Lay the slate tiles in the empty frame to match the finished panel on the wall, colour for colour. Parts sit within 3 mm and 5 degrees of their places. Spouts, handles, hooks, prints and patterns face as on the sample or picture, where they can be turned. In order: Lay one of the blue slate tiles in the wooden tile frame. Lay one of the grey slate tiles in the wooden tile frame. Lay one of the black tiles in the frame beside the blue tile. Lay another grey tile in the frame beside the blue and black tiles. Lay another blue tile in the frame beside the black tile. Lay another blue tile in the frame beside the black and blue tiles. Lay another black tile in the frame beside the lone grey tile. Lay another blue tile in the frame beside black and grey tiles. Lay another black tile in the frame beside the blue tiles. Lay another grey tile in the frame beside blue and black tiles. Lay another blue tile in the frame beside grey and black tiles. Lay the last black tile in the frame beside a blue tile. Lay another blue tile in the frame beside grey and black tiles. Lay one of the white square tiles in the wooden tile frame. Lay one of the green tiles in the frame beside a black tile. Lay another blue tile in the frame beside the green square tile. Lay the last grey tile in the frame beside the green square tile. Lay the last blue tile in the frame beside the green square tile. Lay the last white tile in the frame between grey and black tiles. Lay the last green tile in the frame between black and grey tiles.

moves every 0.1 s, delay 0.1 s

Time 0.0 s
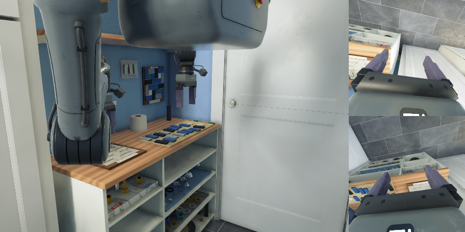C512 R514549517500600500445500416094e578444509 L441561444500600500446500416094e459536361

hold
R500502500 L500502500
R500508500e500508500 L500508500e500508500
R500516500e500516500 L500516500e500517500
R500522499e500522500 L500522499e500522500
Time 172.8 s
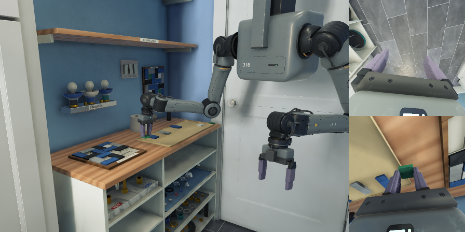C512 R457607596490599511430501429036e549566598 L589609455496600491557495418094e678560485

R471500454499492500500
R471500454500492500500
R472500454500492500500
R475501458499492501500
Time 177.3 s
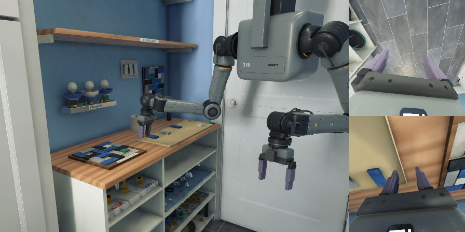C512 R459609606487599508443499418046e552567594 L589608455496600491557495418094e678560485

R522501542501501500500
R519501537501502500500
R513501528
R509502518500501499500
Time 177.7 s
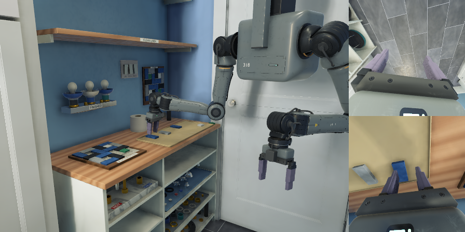C512 R469609625487599509442500418046e560568593 L589609455496600491557495418094e678560485

R504504509
R501506503
R500504500
hold
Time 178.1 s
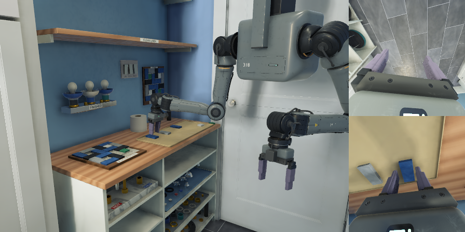C512 R470611627488599508442500419046e560568592 L589608455496600491557495418094e678560485

hold
R500500500
R500501500
R500505500
R500509500500500501500
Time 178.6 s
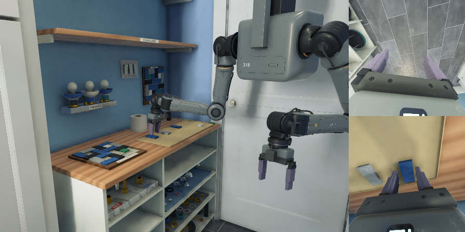C512 R470612627488599509442500419046e560568592 L589608455496600491557495418094e678560485

R500511500
R500510499
R500505500
hold
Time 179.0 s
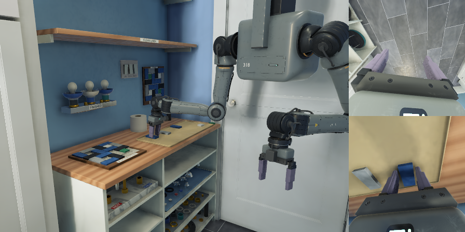C512 R470616627487599509442500419046e560569590 L589608455496600491557495418094e678560485

hold
R500500500500500500460
R500500500500500500460
R500500500500500500460
R500500500500500500460
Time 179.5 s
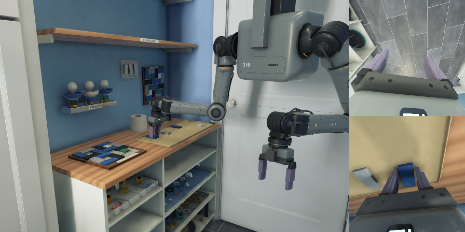C512 R470616627487599509442500419041e560569590 L589608455496600491557495418094e678560485

hold
hold
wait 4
R500492500
R500485499
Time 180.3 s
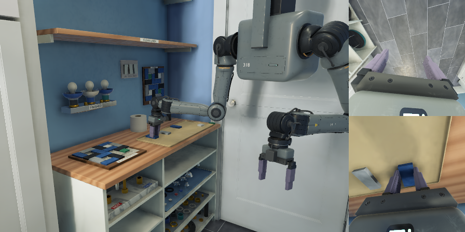C512 R470615627487599509442500419036e560569590 L589608455496600491557495418094e678560485

R497484494
R495487487
R492489477500499500500
R490492468
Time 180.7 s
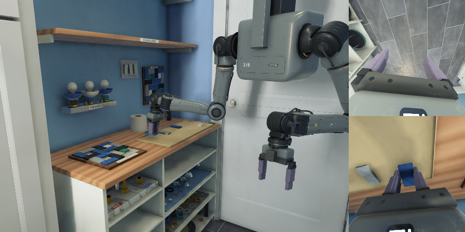C512 R468609621487599509442500418036e560568593 L589609455496600491557495418094e678560485

R487494462500499500500
R485496457500499500500
R485498455500498500500
R485500456
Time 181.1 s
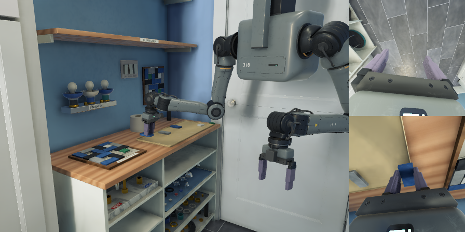C512 R463607606488599509443501418036e558568596 L589609455496600491557495418094e678560485

R485500456499499500500
R485500456499499500500
R485500456500498500500
R486500456
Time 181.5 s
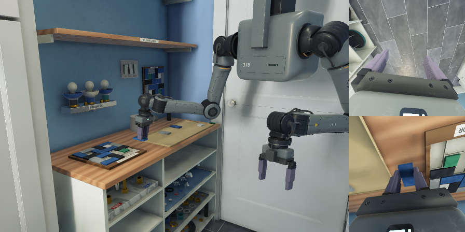C512 R455607584488599509445501416036e548566594 L589608455496600491557495418094e678560485

R487501460
R488503465499498501500
R491504474
R495504482500499500500
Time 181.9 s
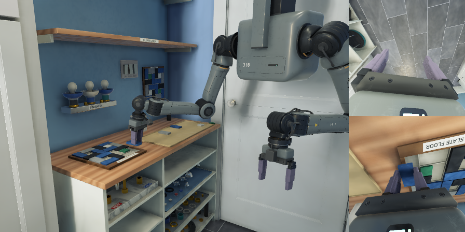C512 R450608569487599508447500415036e543565590 L589608455496599491557495418094e678560485

R498505492
R499507498
R500505500
hold
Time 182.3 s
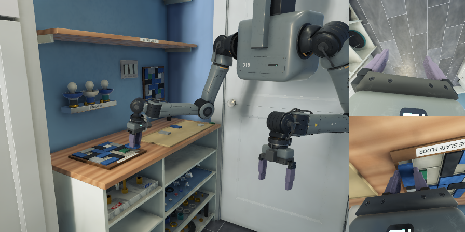C512 R449611566487599508447500415036e541565587 L589609455496600491557495418094e678560485

hold
R500502501
R501505501
R501506500
R500506500
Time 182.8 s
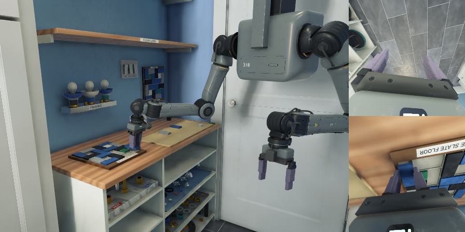C512 R449612566487599508447500415036e541565587 L589609455496600491557495418094e678560485

R499506500
R500506500
R500504500
hold
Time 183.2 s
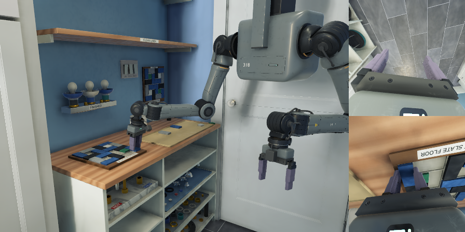C512 R450615566487599508447500415036e542565586 L589608455496600491557495418094e678560485

R500500500
hold
R500500500500500500510
R500500500500500500509
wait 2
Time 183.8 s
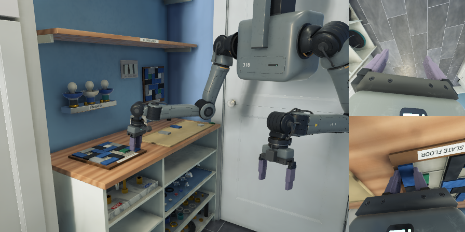C512 R450615566487599508447500415044e542565586 L589609455496600491557495418094e678560485

hold
hold
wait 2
R500495500
R501489501
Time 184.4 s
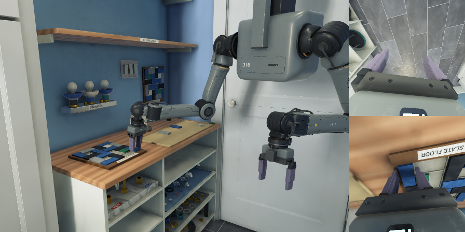C512 R450615566487599508447500415045e542565586 L589609455496600491557495418094e678560485

R502488507
R505491515
R510494526
R513495535
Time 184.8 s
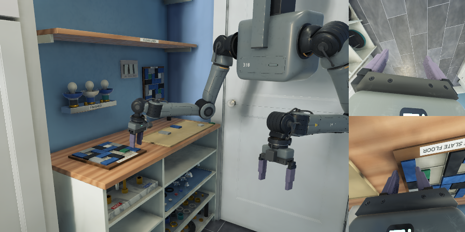C512 R451610571487599508447500415045e545566590 L589608455496600491557495418094e678560485

R515497542
R517499546
R518500547
R518500548500501500500
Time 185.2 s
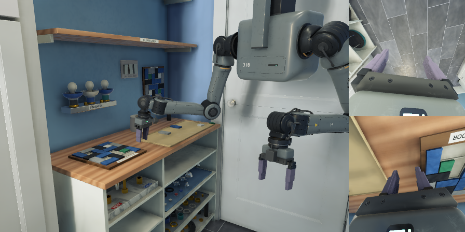C512 R457609587487599508447500415045e552567593 L589609455496600491557495418094e678560485

R518500548
R517500548
R517501548
R517500548
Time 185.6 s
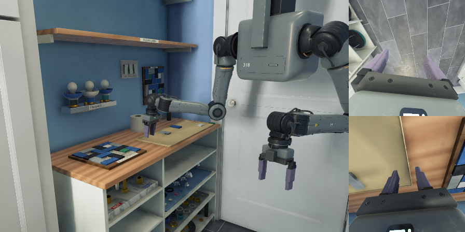C512 R466609611487599508447499415045e561569592 L589608455496600491557495418094e678560485

R517500548
R517500548
R518500548
R518500547
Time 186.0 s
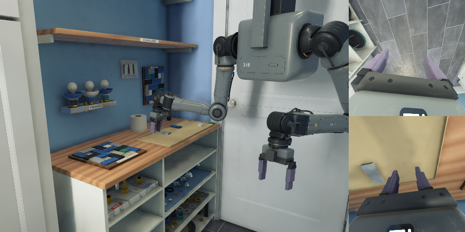C512 R473609630487599508447499415045e562569590 L589608455496600491557495418094e678560485

R516501543
R513501537501501499500
R510501528
R507501519
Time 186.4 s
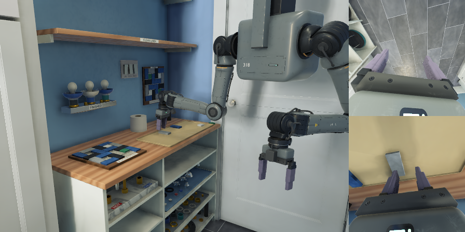C512 R481609650488599508446500416045e558568592 L589609455496600491557495418094e678560485

R503504509
R501506502500500500500
R500504500
hold
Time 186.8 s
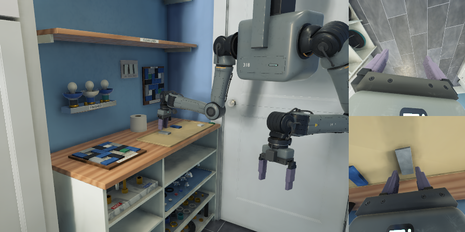C512 R482611654488599508446500416045e557568591 L589608455496600491557495418094e678560485

hold
R500505500
R500510499
R500511499
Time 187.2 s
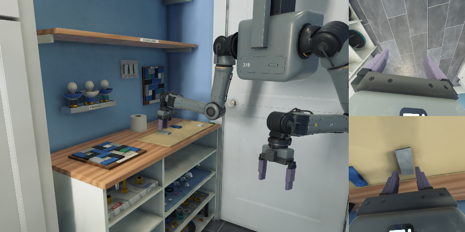C512 R482613654488599508446500416045e557568591 L589609455496600491557495418094e678560485

R500509500
R500505500
hold
hold
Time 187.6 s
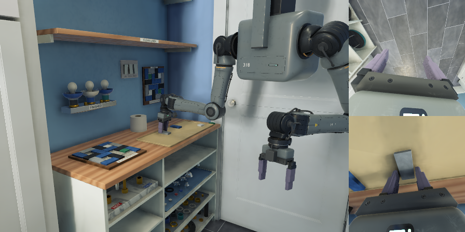C512 R482616653488599508446500416045e557568590 L589608455496600491557495418094e678560485

R499500500500500500460
R500500500500500500460
R500500500500500500460
hold
R500500500500500500460
hold
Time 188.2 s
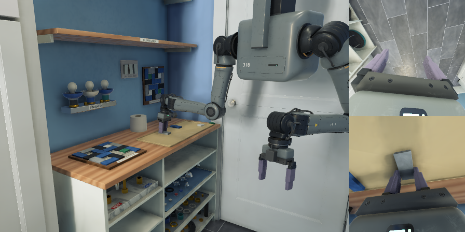C512 R482616653488599508446500416036e557568590 L589608455496600491557495418094e678560485

hold
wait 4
R500492500
R499485499
R497484494500496500500
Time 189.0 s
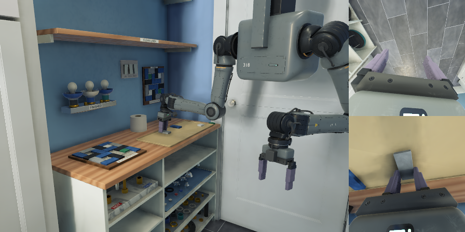C512 R482613653488599508446500416036e557568591 L589608455496600491557495418094e678560485

R494486487500490500500
R490489476500486500500
R487492466500483500500
R484495460500482500500
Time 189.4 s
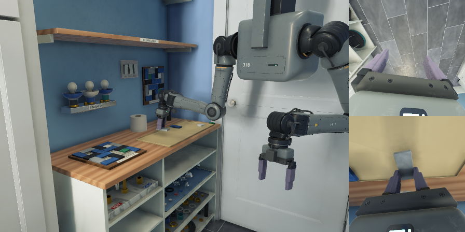C512 R478608643486599506464501407036e558569589 L589609455496600491557495418094e678560485

R482497456499482500500
R481498454499482500500
R481499453500481500500
R482500454500481500500
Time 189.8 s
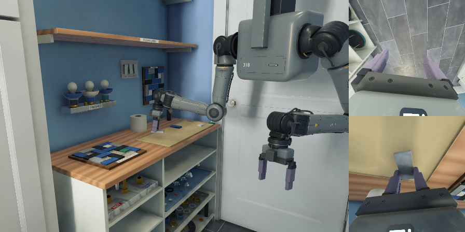C512 R470607623485599502491500400036e558569585 L589608455496600491557495418094e678560485

R482500455500482500500
R481500454499482500500
R481500454499482500500
R482500454500481500500
